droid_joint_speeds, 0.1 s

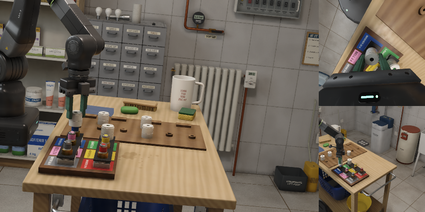R joints 33 26 104 0 50 -163, 350 -269 970, 0 0 -100, 77 63 0, 40. Torso joints 476. Base. Camera 502 -1957 1447, 7 97 -24, 99 -4 10

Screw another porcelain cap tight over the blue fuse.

[0.01, 0.10, 0.02, 0.00, -0.12, -0.01, 0.72, 0.000, 0.000, 0.000, 0.00]
